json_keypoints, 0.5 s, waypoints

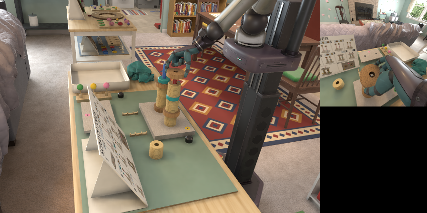R 451 72 311, 32 35 -88, 74 -67 0, 49, tips 15 3 125, 15 91 126, 7 44 63, -10 42 56, -22 41 51. Base. Camera 881 1063 773, -30 -81 -51, -95 31 8
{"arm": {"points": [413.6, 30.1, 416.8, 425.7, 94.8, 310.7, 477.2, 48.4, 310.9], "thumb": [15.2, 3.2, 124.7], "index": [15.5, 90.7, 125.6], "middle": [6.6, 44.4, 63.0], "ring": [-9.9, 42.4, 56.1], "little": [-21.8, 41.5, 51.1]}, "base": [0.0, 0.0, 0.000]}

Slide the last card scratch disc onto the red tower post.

{"arm": {"points": [413.5, 30.2, 381.9, 431.5, 90.1, 275.9, 471.7, 54.0, 276.1], "thumb": [15.9, 15.1, 124.8], "index": [15.1, 80.1, 126.6], "ring": [-10.4, 41.8, 56.7], "little": [-21.1, 40.6, 51.8]}, "base": [-0.4, 0.2, 0.000]}
